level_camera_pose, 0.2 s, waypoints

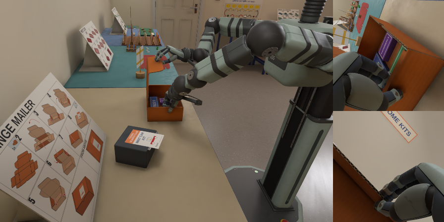R -20 290 944, -80 55 -24, -52 -84 -16, 4, tips 12 33 104, 16 49 107, 4 50 106, -11 48 104. L 32 460 809, -27 96 7, 4 9 -100, 4, tips 14 -32 103, 17 -49 105, 3 -49 105, -11 -49 102. Base. Camera 1318, 2 50 87, 100 -4 0
R495573486420555476448416484004t500500500i500500500m500500500r500500500 L508615452473596507504509400004t500500500i500500500m500500500r500500500 B500500500

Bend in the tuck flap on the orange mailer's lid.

R497571486425561477441421482009t500496500i499503499m500503500r500503500 L508615452473596507504508400000t500499500i501500500m501500500r500501500 B500500501
